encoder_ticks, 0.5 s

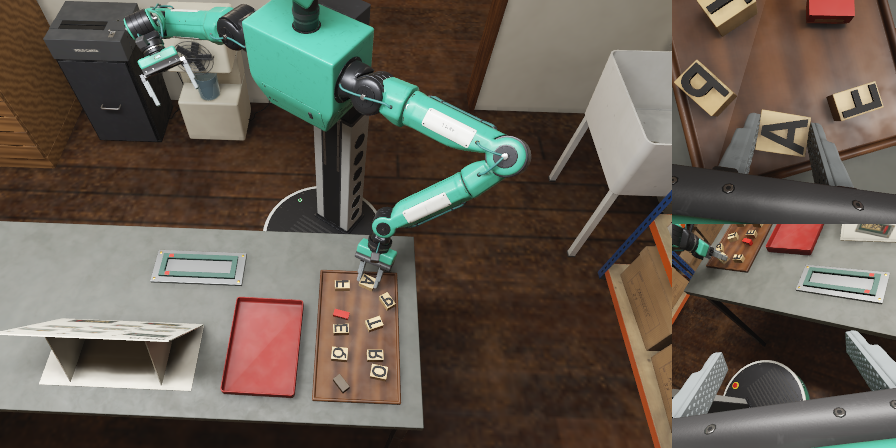R joints 2 70 26 142 -65 75 -5, 360 -252 385, 26 71 -65, 88 -46 -15, 110. L joints 26 93 -73 130 -157 44 81, 375 460 38, 45 8 -89, 17 -99 0, 44. Torso joints 744. Base. Camera 1016 796 1405, -45 -33 -83, -59 81 0
2075,2848,2341,3666,1306,2901,1990,110,2339,3111,1221,3532,266,2549,2972,44,744,0,0,2048

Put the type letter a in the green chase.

2075,2849,2339,3665,1306,2900,1990,110,2397,3019,1317,3585,404,2714,2764,29,744,0,0,2048
